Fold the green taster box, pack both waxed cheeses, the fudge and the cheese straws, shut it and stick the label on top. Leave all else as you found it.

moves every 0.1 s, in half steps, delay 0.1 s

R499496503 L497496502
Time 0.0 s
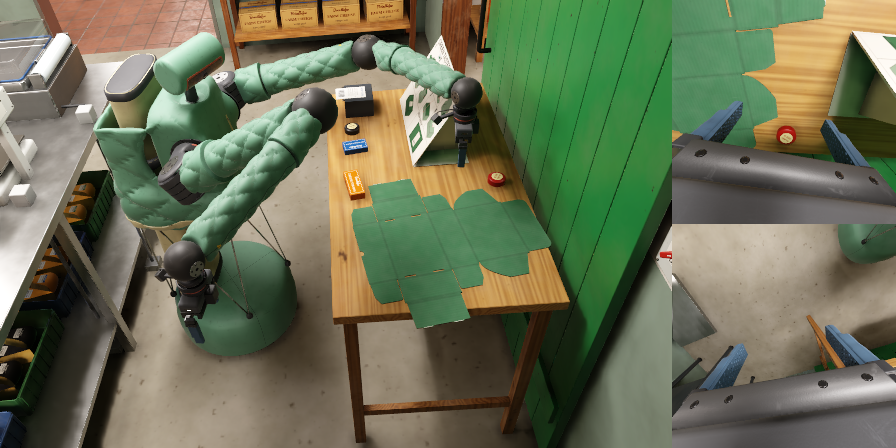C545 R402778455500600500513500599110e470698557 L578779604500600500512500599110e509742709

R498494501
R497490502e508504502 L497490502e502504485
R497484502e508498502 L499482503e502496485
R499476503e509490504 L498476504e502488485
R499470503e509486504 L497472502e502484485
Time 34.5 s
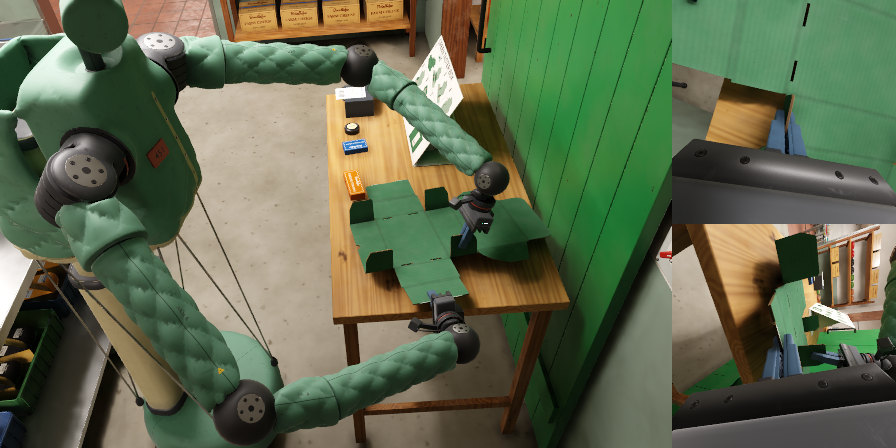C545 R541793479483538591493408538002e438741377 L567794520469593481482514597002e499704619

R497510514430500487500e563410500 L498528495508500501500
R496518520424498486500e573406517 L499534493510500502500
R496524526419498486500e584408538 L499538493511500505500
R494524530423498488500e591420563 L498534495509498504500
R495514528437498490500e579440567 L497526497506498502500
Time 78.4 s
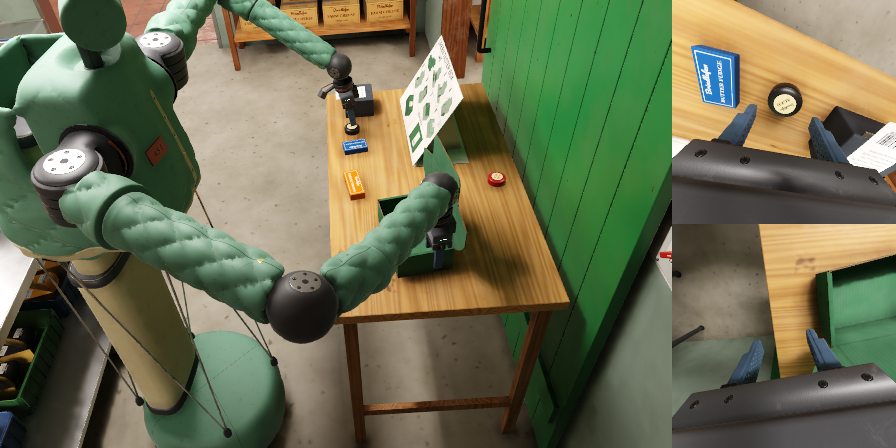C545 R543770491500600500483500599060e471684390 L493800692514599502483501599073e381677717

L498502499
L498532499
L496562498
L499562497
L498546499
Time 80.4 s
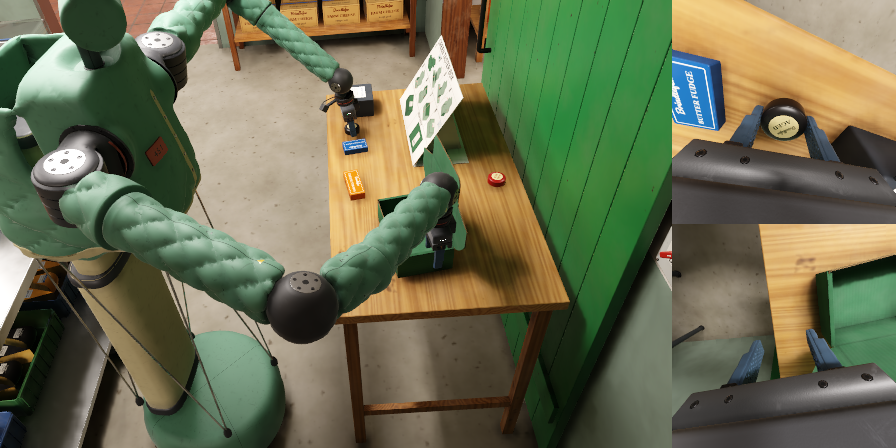C545 R543770491500600500483500599060e471684390 L494814692514599502483500599057e390679716

L498482495
L500454489
L508430469
L518422434
L530428404
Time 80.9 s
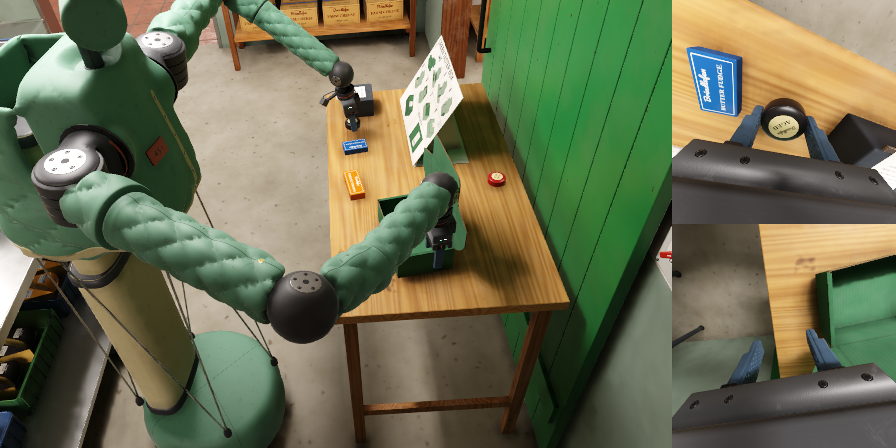C545 R543770491500600500483500599060e471684390 L496801684514599502483500599057e387677717

L538448390
L541464383
L540474380
L540476380e602508479
L539478378
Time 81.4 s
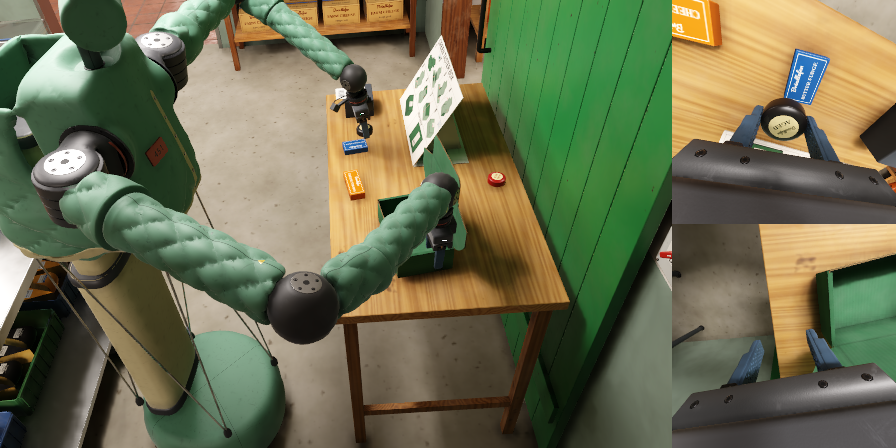C545 R543770491499600500483500599060e471684391 L506793656514599502483500599057e400679715

L541476378
L536482379
L539480378e620508450
L541480378e620506443
L540480380e615502441
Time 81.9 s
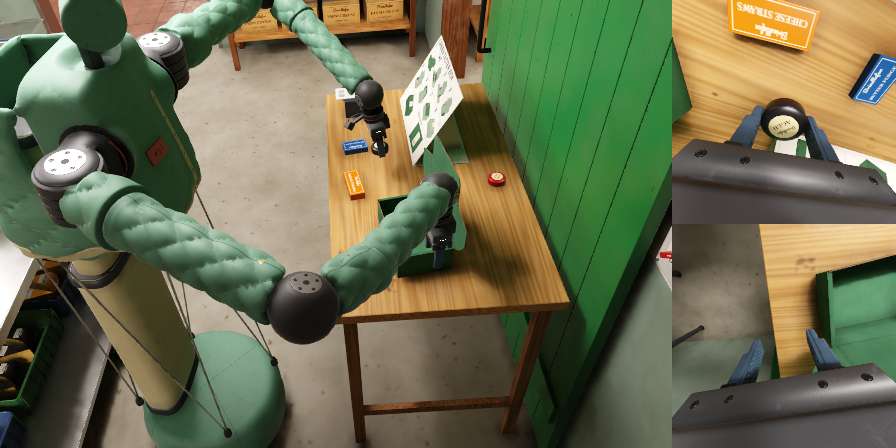C545 R543770491500600500483500599060e471683390 L518788624514599503483500599057e426680706

L540480380
L540478380
L537480377
L537480377e609506413
L541480378e603500410
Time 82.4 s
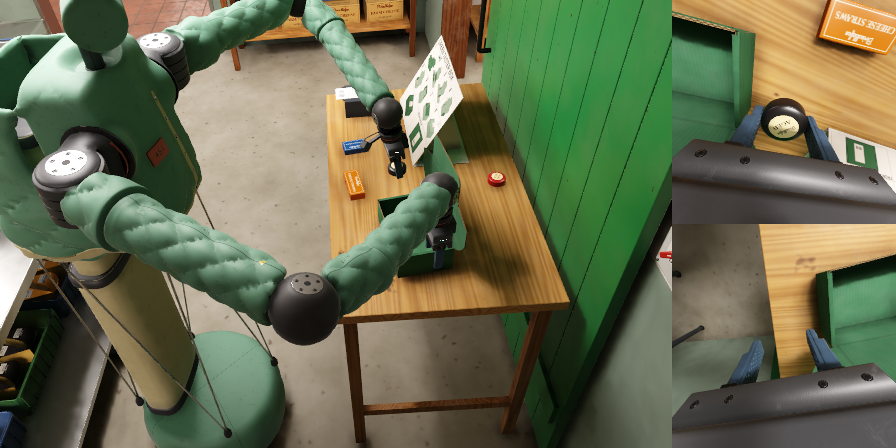C545 R543770491500600500483500599060e471683390 L530783588513599502483500599057e459682686

L542480377e600506403
L538486380e589512404
L539492378e589514394
L538504380e585518388
L532522401
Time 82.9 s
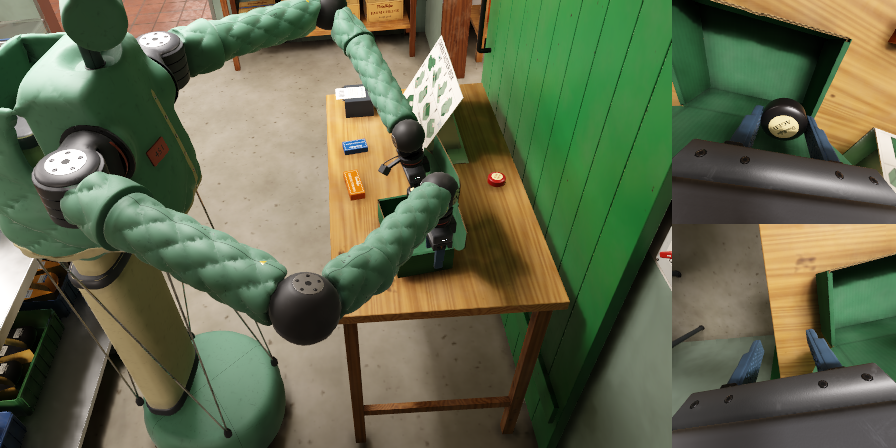C545 R543770491500600500483500599060e471684390 L542782555513599503483500599057e482683660

L519536438
L508536471
L501516492
hold
hold
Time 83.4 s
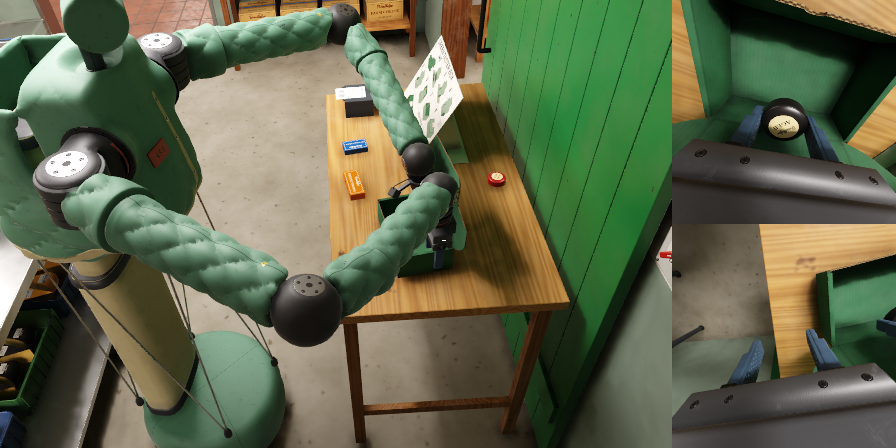C545 R543770491500600500483500599060e471683390 L545788546514599502483500599057e487687652

hold
hold
L499542497
L498584499e510550470
L497598501e513552462
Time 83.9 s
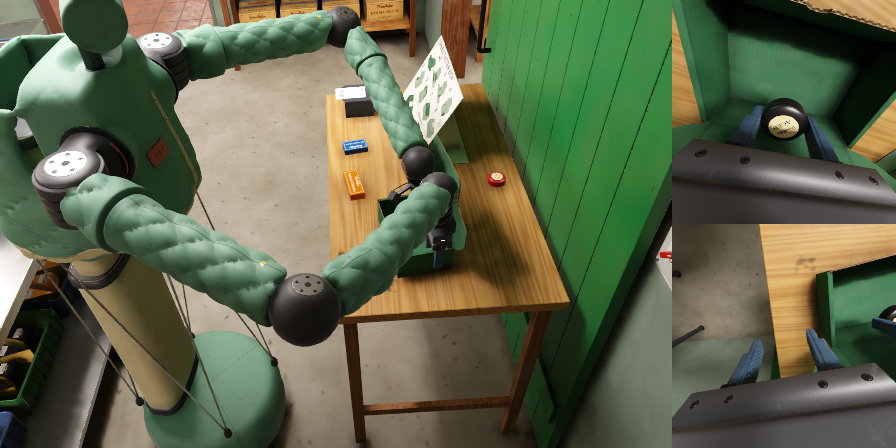C545 R543770491500600500483500599060e471683390 L545795546514599502483500599057e487689651

L498584499
L496562498
L496538498
L496516498
hold
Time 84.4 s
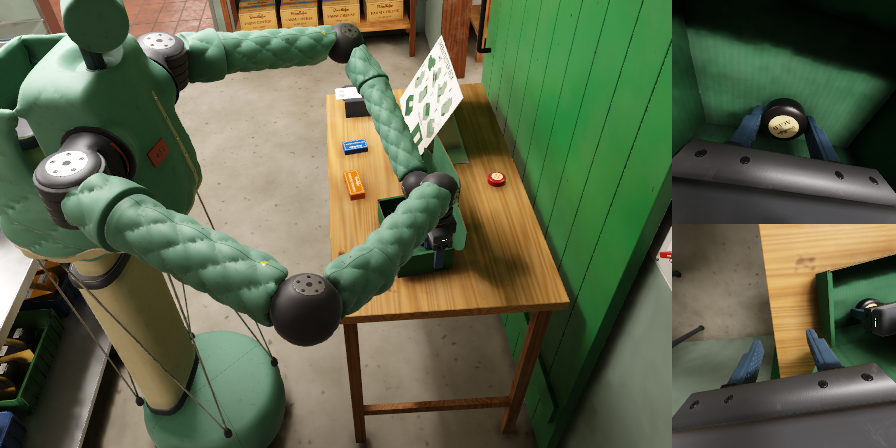C545 R543770491500600500483500599060e471683391 L545813546514599502483500599057e488700646

hold
hold
hold
L498498499500500500516
hold
hold
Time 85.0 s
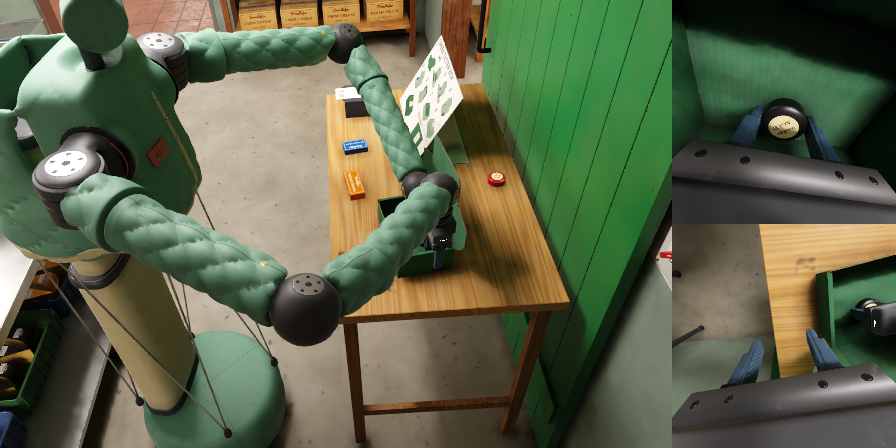C545 R543770491500600500483500599060e471683391 L545813546514599502483500599073e488700646

hold
L498492499
L496466498
L496432498e506468500
L492396499
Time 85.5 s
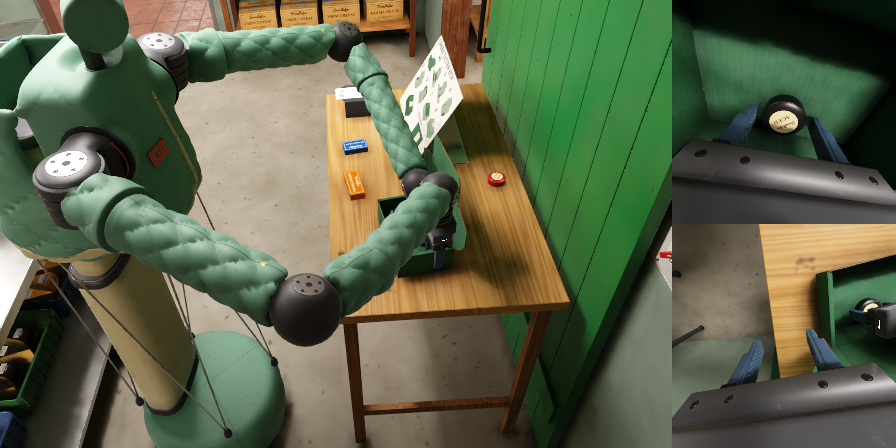C545 R543770491500600500483500599060e471683391 L545807546514599502483500599073e488696648

L485372505
L473382534e480450544
L466398568501500503500e463452565
L461424596500498504500e445464581
L456444614500500506500e435470586
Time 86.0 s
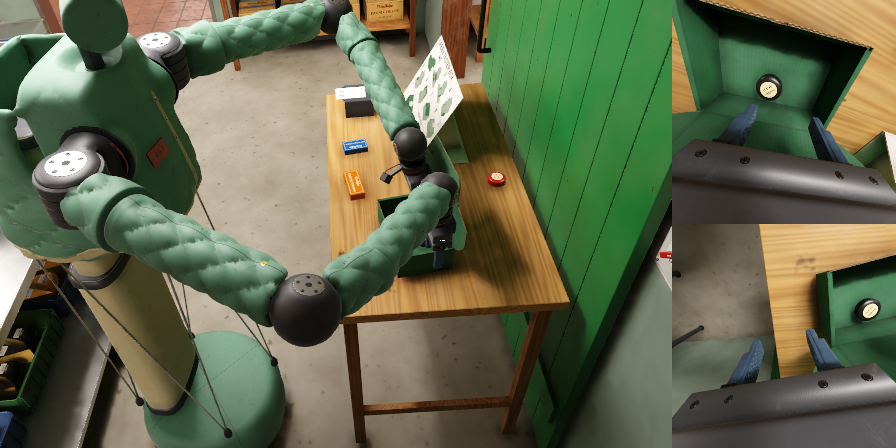C545 R543770491500600500483500599060e471683391 L538778559513599502483500599073e478681666

L455452620e426476586
L455452620500500504500e418482585
L458452619500498504500e413486581
L464452619500500504500e412486574
L493452618500500506500e427486557
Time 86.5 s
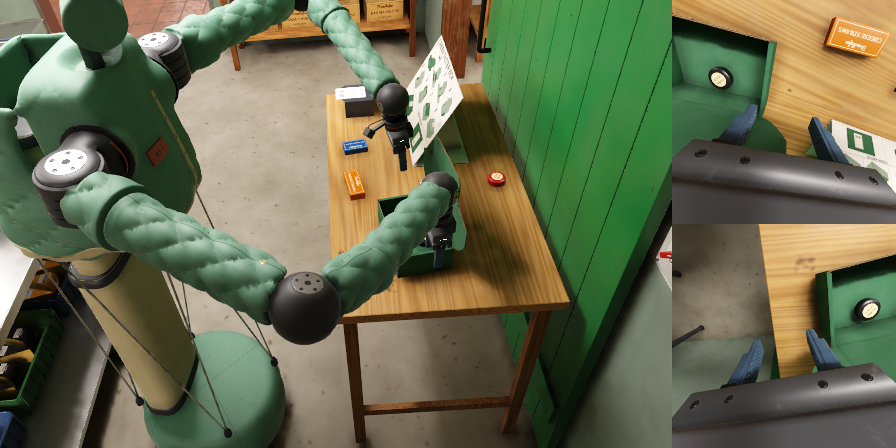C545 R543770491500600500483500599060e471684390 L527766593509600501483500599073e452675691

L532450606500500506500e458488528
L579462577500500506500e506492496
L612472543500500504500e554494464
L631478523502500505500e580492442
L633482513e588498432
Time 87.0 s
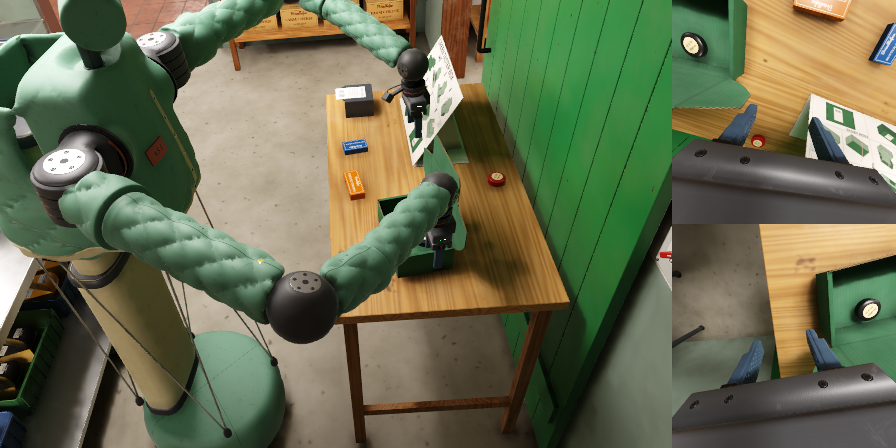C545 R543770491500600500483500599060e471683390 L546757611504600500483500599073e449672694

L630482510501500503500e588506426
L630482510e592506417
L628492509500500500500e597514406
L628508503500500500500e602520393
L621540493500500500500e600540381
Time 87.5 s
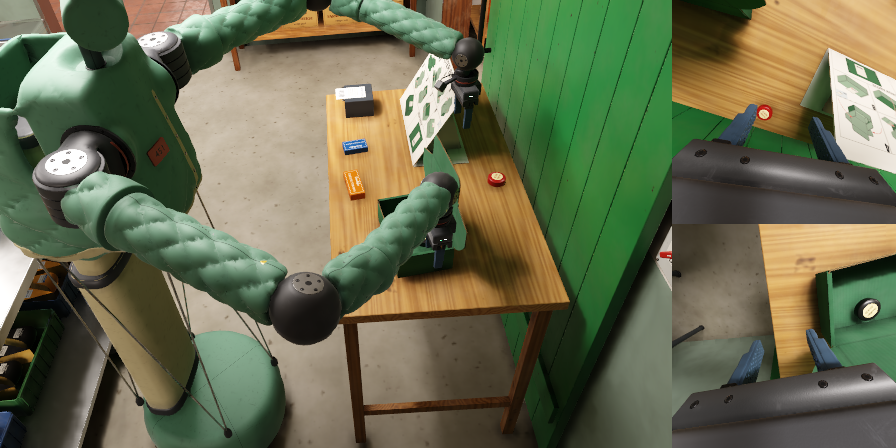C545 R543770491500600500483500599060e471683390 L586756615500600500483500599073e474673671

L606568483e594556376
L585594476503500499500e581574375
L568612471e572584372
L548624477e559592375
L531624482e548594381
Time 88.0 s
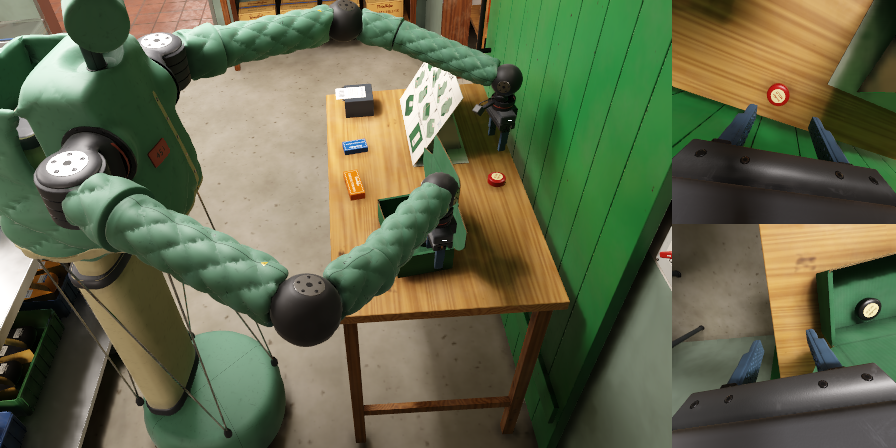C545 R543770491500600500483500599060e471683390 L609782610499600500483500599073e491688645

L513606490
L501582492
L497544497
L496512498
hold
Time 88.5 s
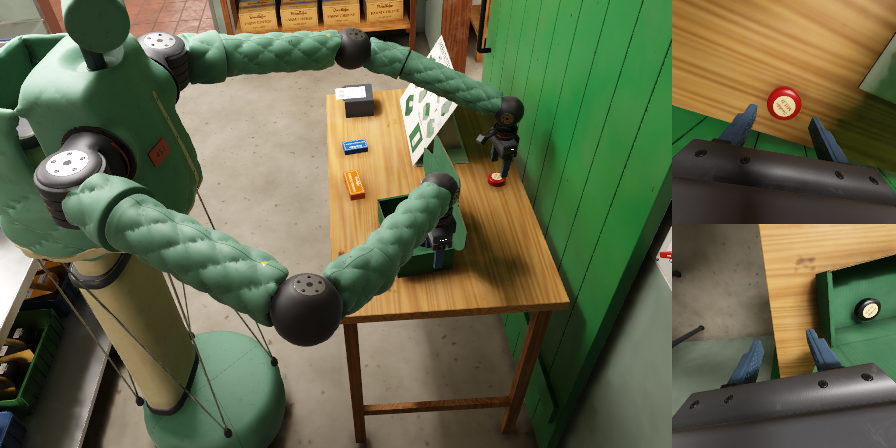C545 R543770491500600500483500599060e471683390 L611800609500600500483500599073e493699636

L495496496500500500500
L497500497
L496530498
L494560498
L492560499
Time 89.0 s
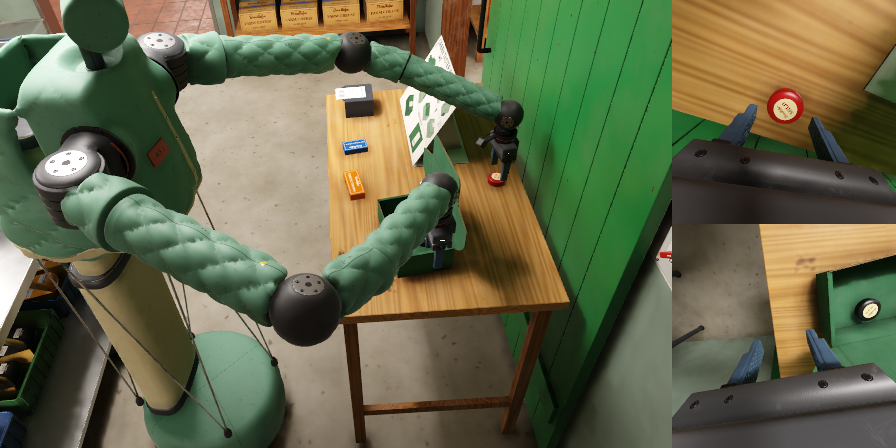C545 R543770491500600500483500599060e471683390 L611807609499600500483500599073e494704632

L494542498
L496518500
hold
hold
L494492498
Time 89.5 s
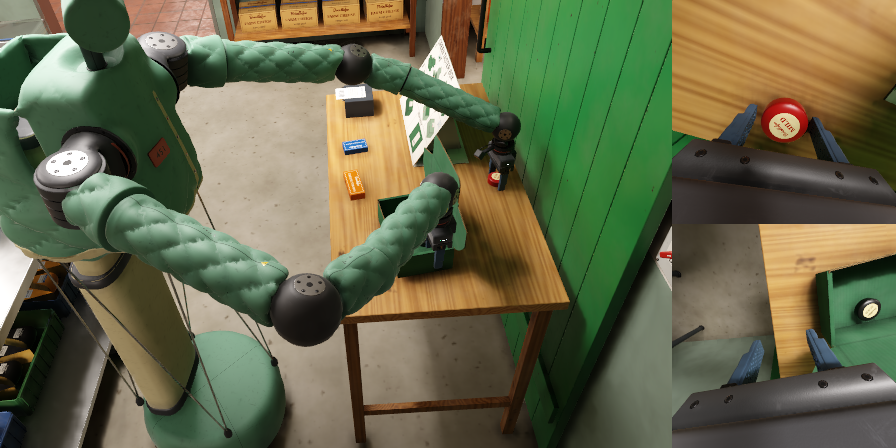C545 R543770491500600500483500599060e471683390 L611814609500600500483500599073e494708630

hold
L496494498500500500482
hold
hold
hold
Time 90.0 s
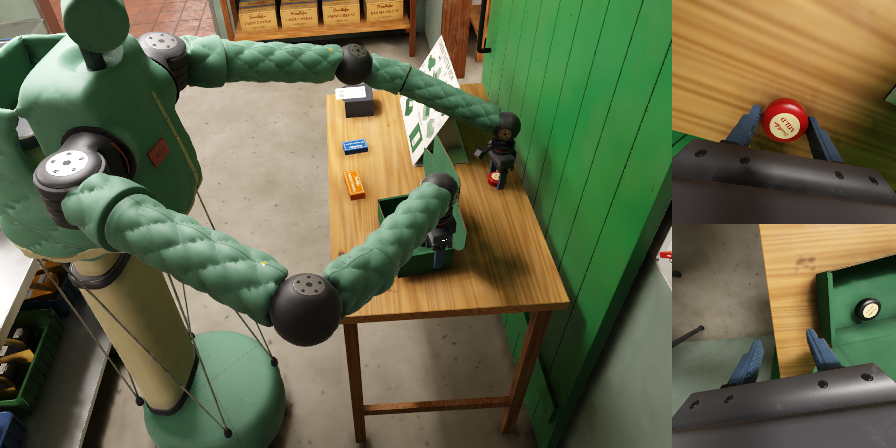C545 R543770491500600500483500599060e471683390 L611814609499600500483500599057e494708630

L496488498
L496462498e514494467
L498430499
L500392500501500498500
L496370498e507448509
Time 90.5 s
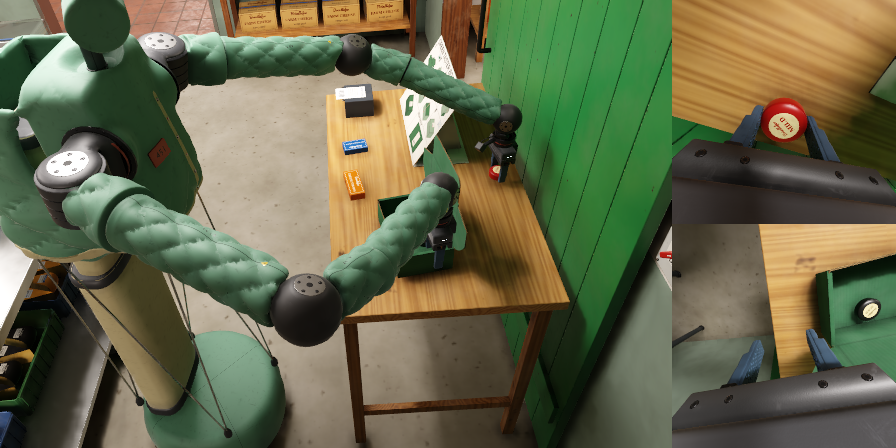C545 R543770491500600500483500599060e471683390 L611801609500600500483500599057e493700636

L496354500e507440509
L494358498e509444499
L487360501e504444506
L473368508e494450521
L441388523e472456553
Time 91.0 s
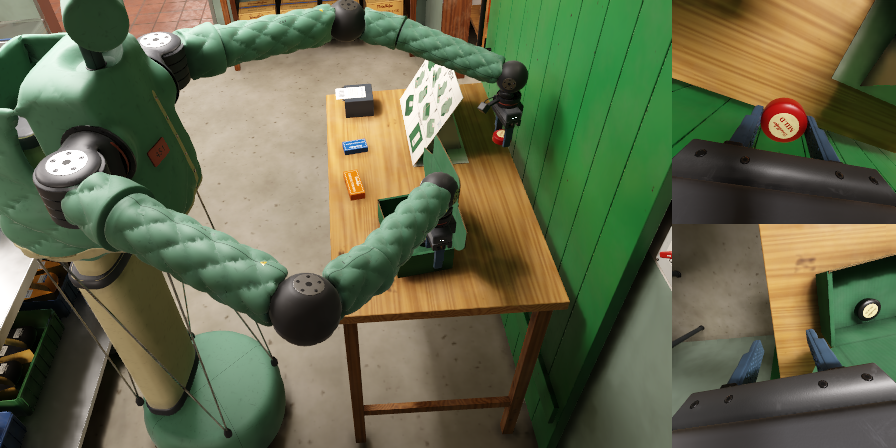C545 R543770491500600500483500599060e471683390 L608764610500600500483500599057e489679650

L410408537e453462578
L389432545e436472588
L376452549e430484588
L371470547e428492581
L370478538e427496574
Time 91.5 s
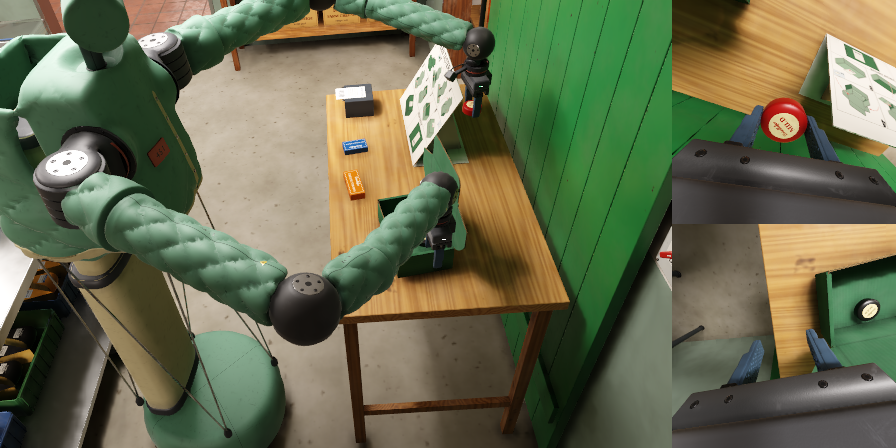C545 R543770491500600500483500599060e471683390 L580748622501600500483500599057e467669679

L367480513e425500567
L369480483e438500551
L382482445e465504527
L401480414e494498504
L422484389e525494482
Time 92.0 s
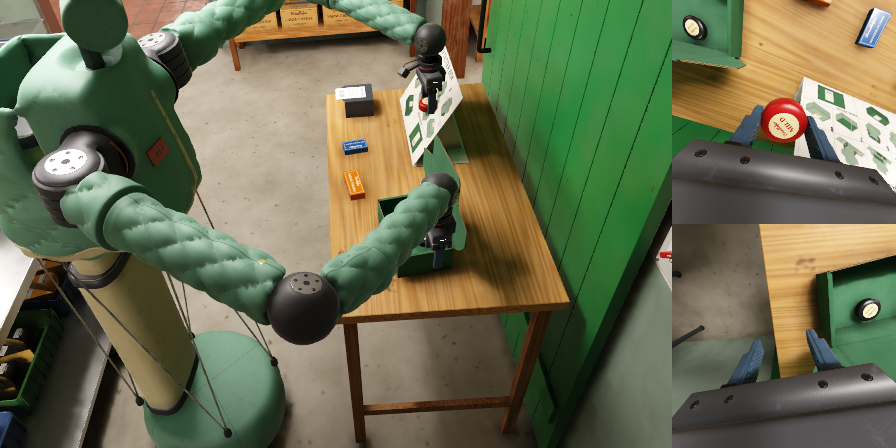C545 R543770491500600500483500599060e471684390 L548743614501600500483500599057e450668693

L441484375e550494462
L455484367e567496447
L463488368e572498441
L467488363e578492430
L469492364e582494421
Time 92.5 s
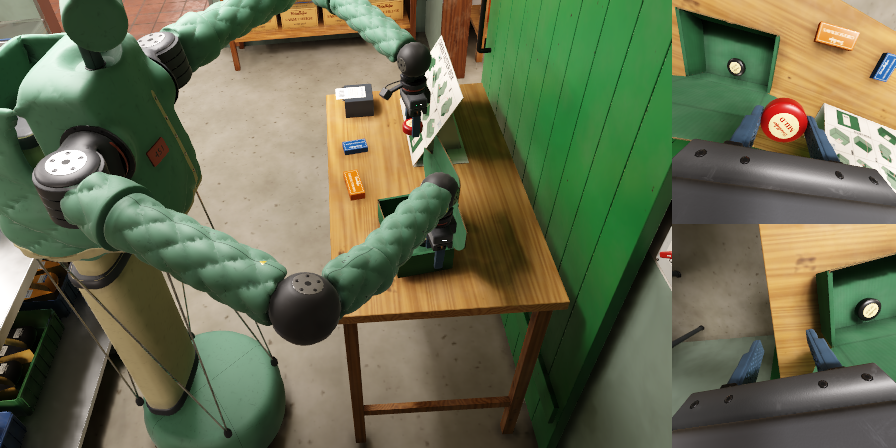C545 R543770491499600500483500599060e471683390 L537740583500600500483500599057e460666685

L470500362e582498417
L473512370e579508411
L474542379e576524410
L479572403e563536420
L486602438e547554437
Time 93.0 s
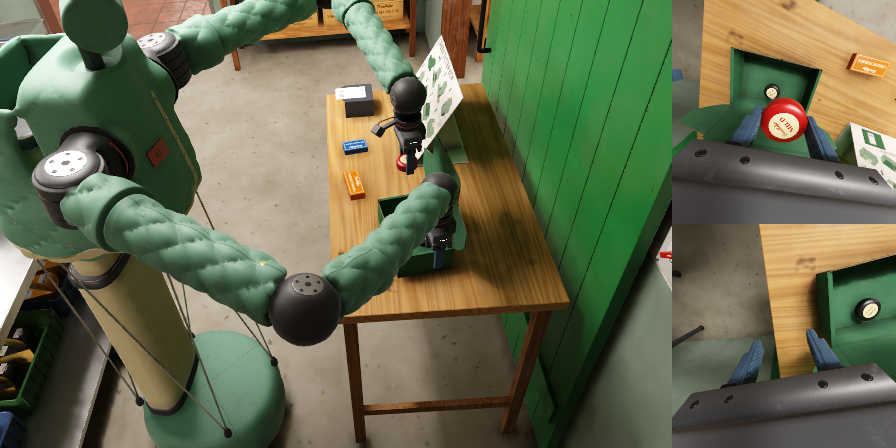C545 R543770491500600500483500599060e471683391 L530749547500600501483499599057e482667661

L492624473e531566456
L496630494e518574471
L496632500e517574470
L497606501e513558473
L497578501e509550478
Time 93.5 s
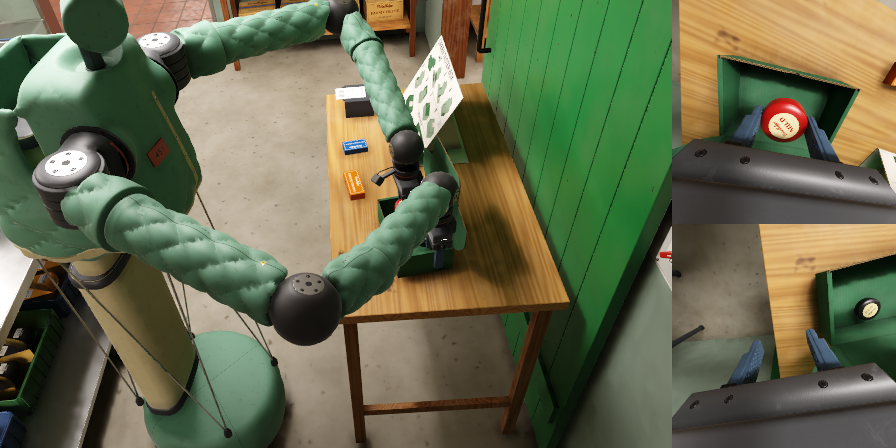C545 R543770491500600500483500599060e471683391 L529783543500600500483500599057e486683654

L496538498e506532485
Le509510484
L498496499
hold
hold
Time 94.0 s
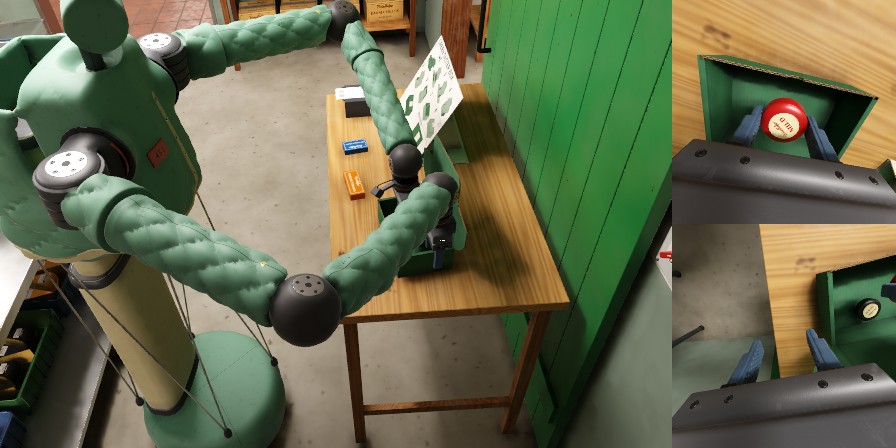C545 R543770491500600500483500599060e471683390 L529788543500600500483500599057e487686653

hold
L496542498
L496584498500498500500
L496596500
L498584499e508552471
L496564498e509536471
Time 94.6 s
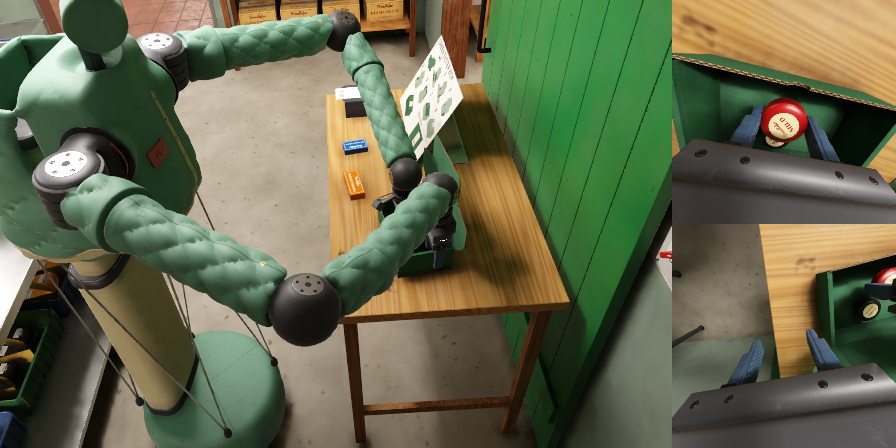C545 R543770491500600500483500599060e471683391 L529803543500600500482500598057e487694650

L496538498
L496518498
L496502498
hold
hold
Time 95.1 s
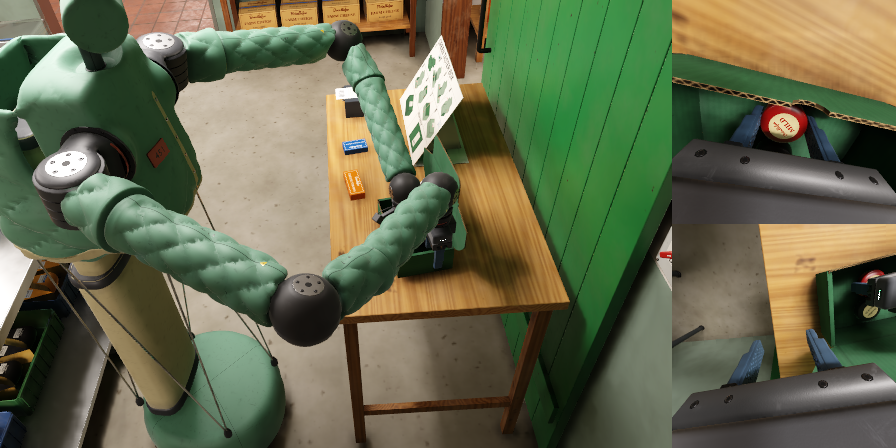C545 R543770491500600500483500599060e471683391 L529813543500600500482500598057e488699648

L498498499500500500508
hold
hold
hold
L496490498
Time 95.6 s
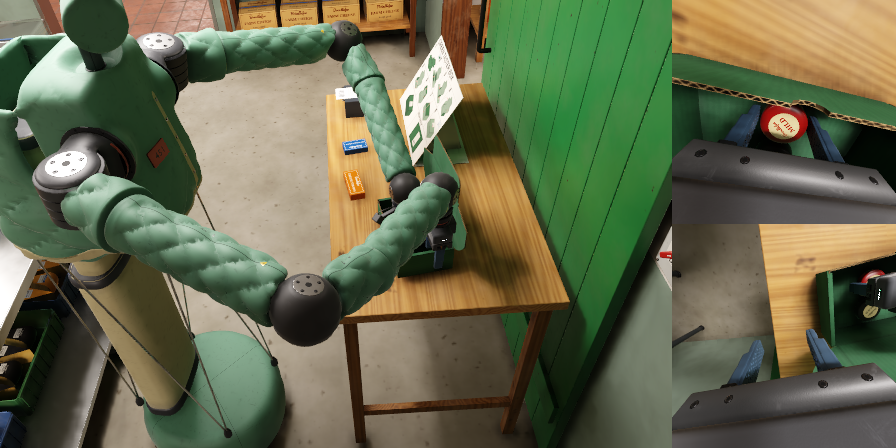C545 R543770491500600500483500599060e471683391 L529813543500600500482500598065e488699648

L496466498
L498434499
L496402500e503454510
L490380504e500440517
L467384523
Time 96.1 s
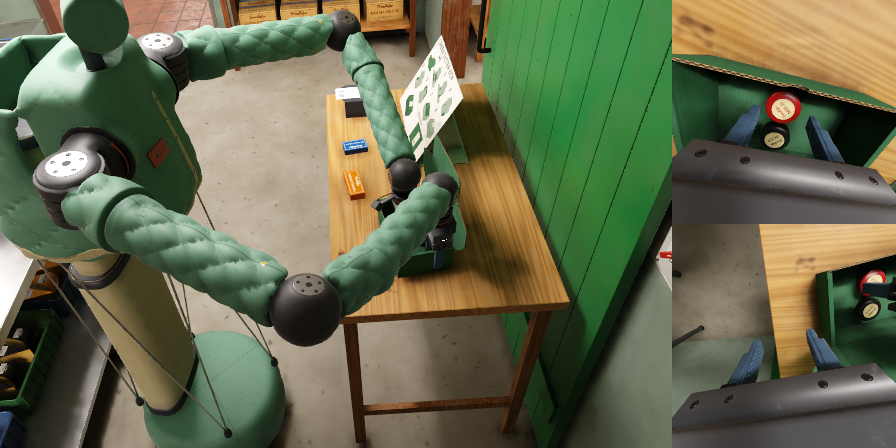C545 R543770491500600500483500599060e471683391 L529797544500600500482500598065e487692651

L438408546
L414450567
L403486579502508501500e443490576
L403512586502540501500e437498574
L411522587500572500500e435498569
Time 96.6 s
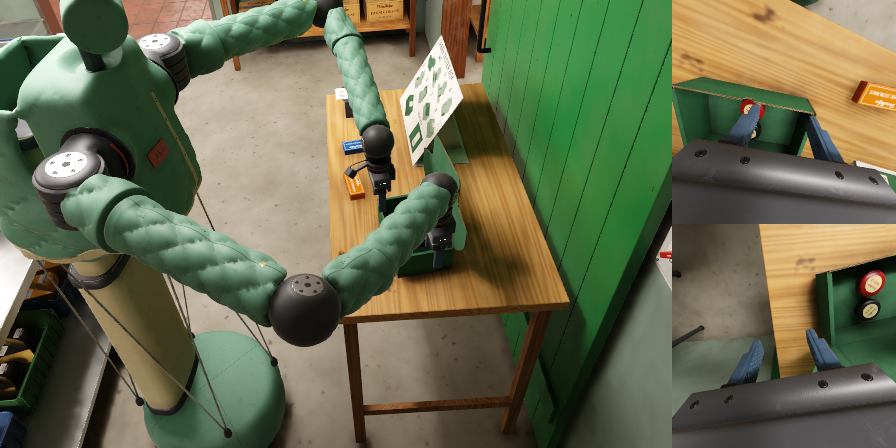C545 R543770491500600500483500599060e471683391 L507783562501600500495500600065e471682674

L421530593501588503500e433494568
L436530599502592501500e429498564
L457526606502590501500e424492564
L473528608502588501500e424492560
L487530611502588501500e427494552
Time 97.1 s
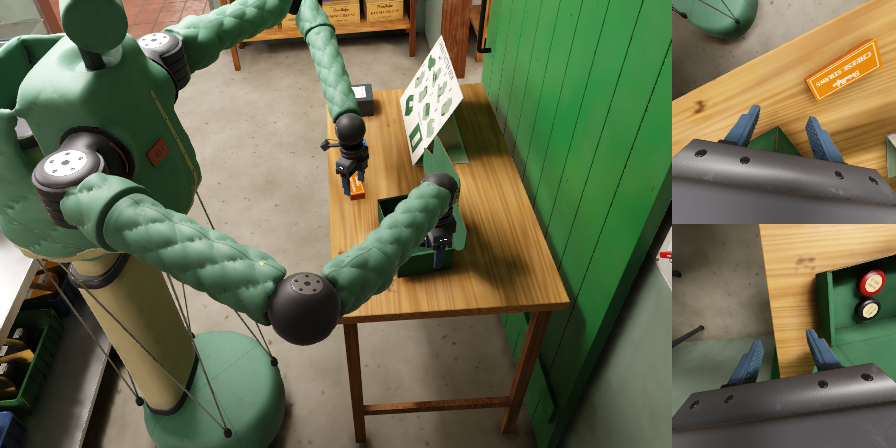C545 R543770491500600500483500599060e471683390 L493791589500600500570500571065e449680694

L497530609502586501500e435494543
L502530591500572500500e447508530
L502530570500556500500e459518522
L499522540502534501500e484516508
hold
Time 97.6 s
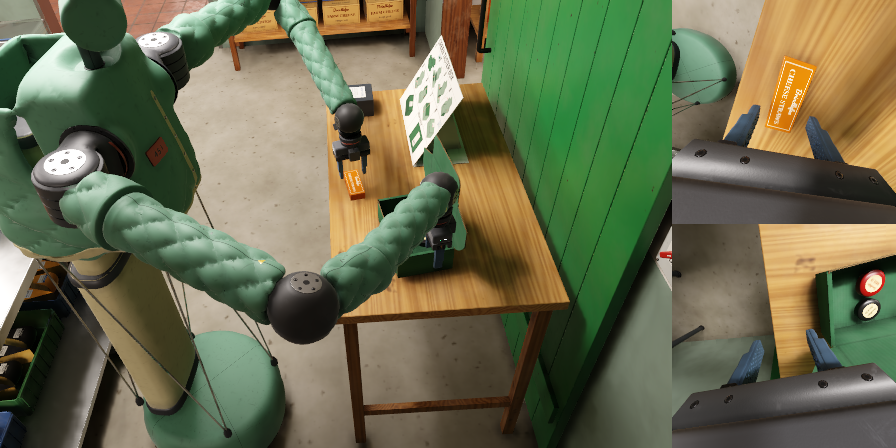C545 R543770491500600500483500599060e471683390 L493799611500600500598500522065e434681703

hold
hold
hold
hold
hold
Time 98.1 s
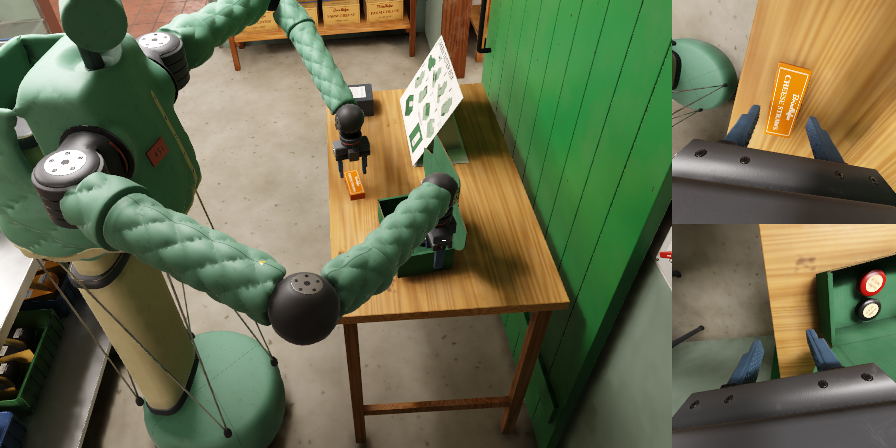C545 R543770491500600500483500599060e471683390 L493800612500600500598500519065e432681703

hold
L496496498500502500500
hold
hold
L500534500
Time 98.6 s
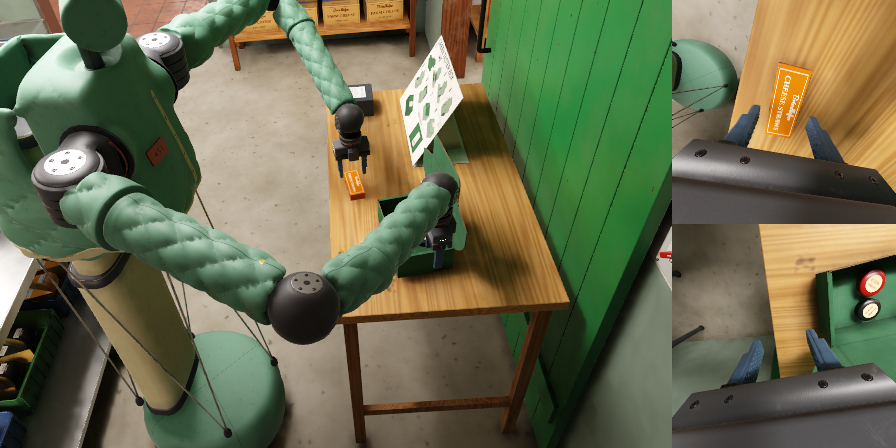C545 R543770491500600500483500599060e471684390 L493800612500600500598500518065e432681703

L501566503
L499566502
L498546499501502498500
L498522499
hold
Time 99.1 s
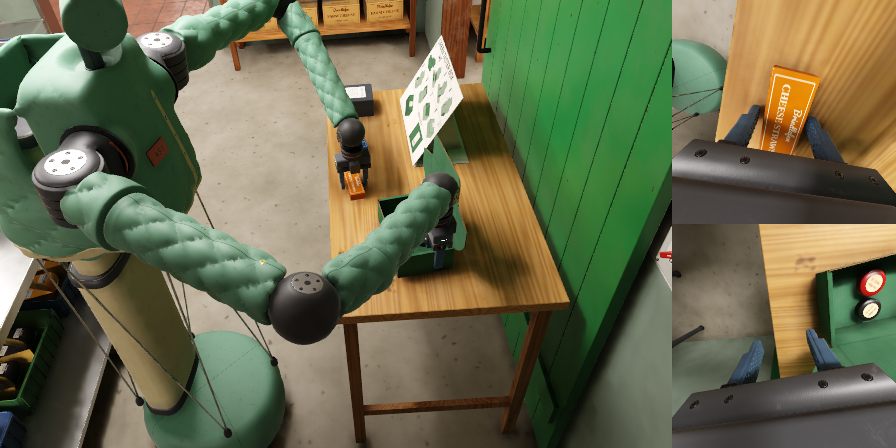C545 R543770491499600500483500599060e471683390 L494814612500600501598500517065e437686700

hold
hold
L498496499500500500482
hold
hold
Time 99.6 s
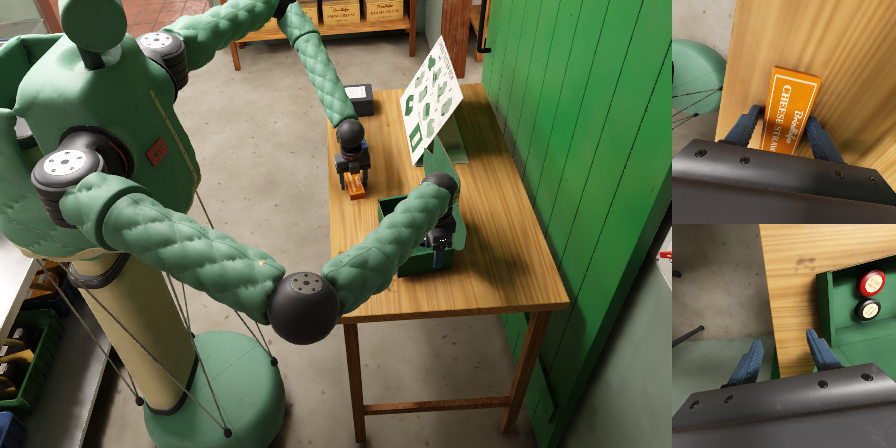C545 R543770491500600500483500599060e471683390 L493814612500600500598500517065e437686700

hold
hold
hold
L496492498e514496493
L496466498e504484500
L500434496500498500500
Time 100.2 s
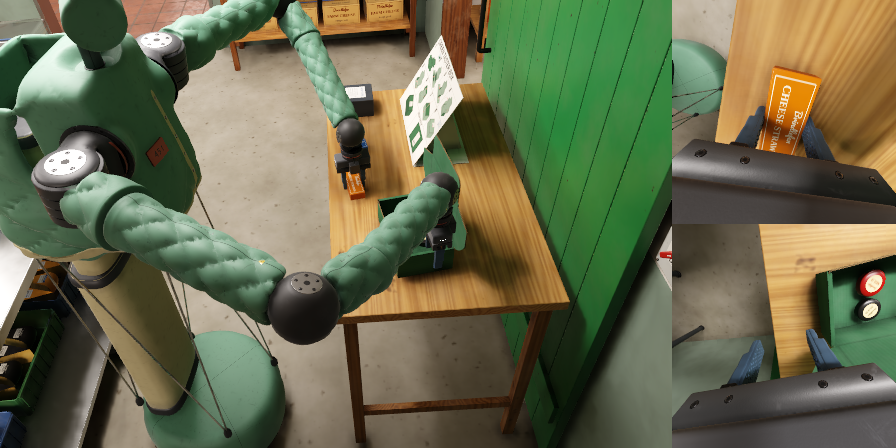C545 R543770491500600500483500599060e471684390 L493811612500600500598500517049e437685701

L506404485500492500500
L515386469500484500500
L531402439500468500500
L547434411500454500500e590486448
L559466392500444500500
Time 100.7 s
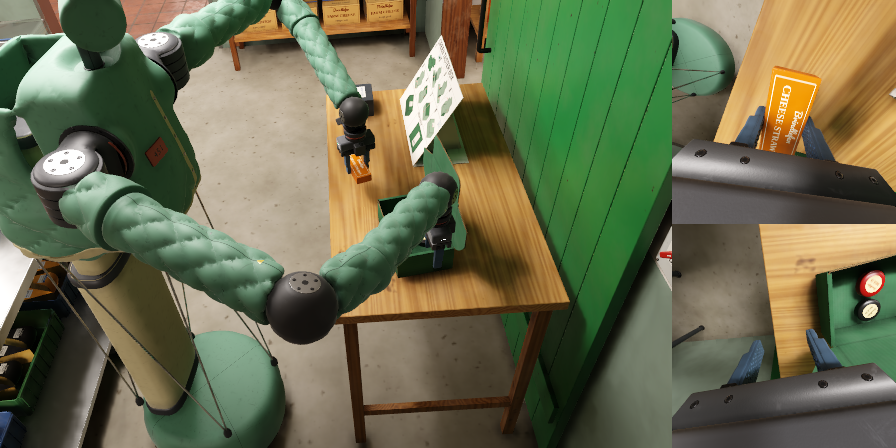C545 R543770491500600500483500599060e471684390 L498789603501600500594500535049e436680701

L564488384500438500500
L559500386500438500500
L558500383500438500500e611518403
L558498383498438499500e605516396
L561498382498438499500e598520393
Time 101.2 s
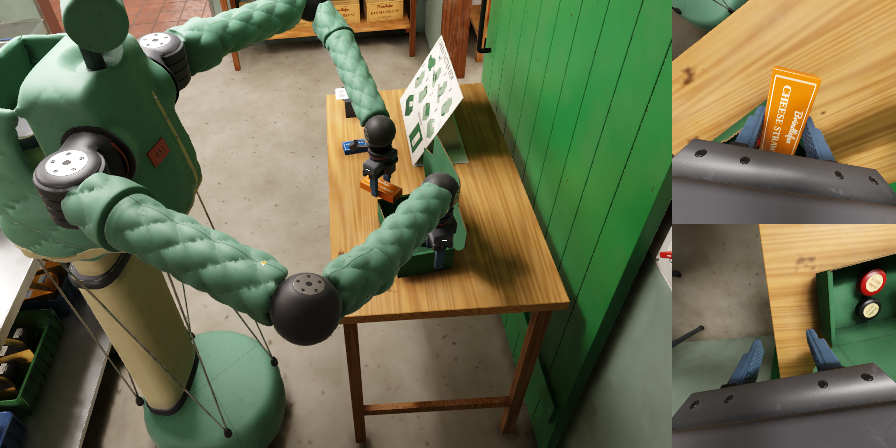C545 R543770491500600500483500599060e471683390 L518787569500600500555500584049e470682675

L559500386501438498500
L559500386501438498500
L561500387498438499500e571526389
L561500389498440499500
L549498406501450498500
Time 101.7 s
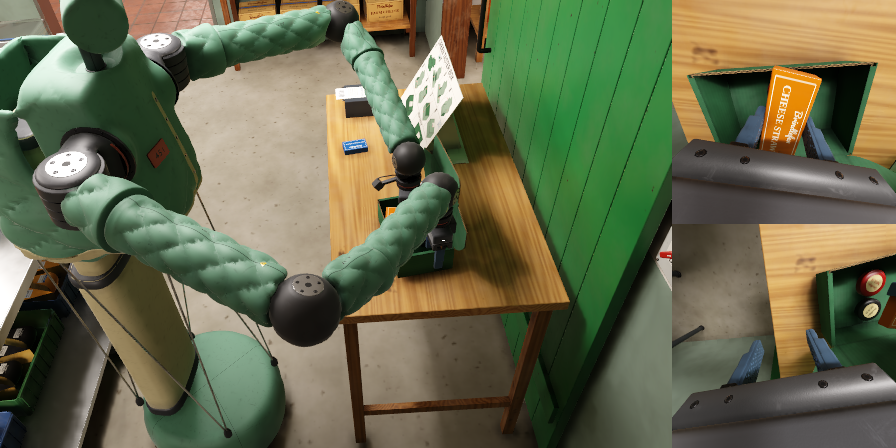C545 R543770491500600500483500599060e471683390 L533788541499600500506500600049e486686654

L534500432501462498500
L519496464499480497500
hold
hold
L497496503500500500500
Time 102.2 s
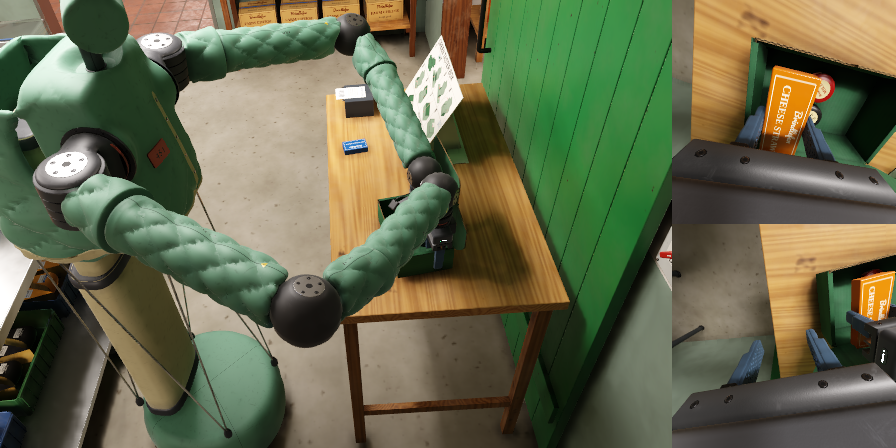C545 R543770491500600500483500599060e471683390 L540788529500600500483500598049e494690639

hold
L499506497
L498542499e507526477
L498580499e505546472
L498592499e505556467
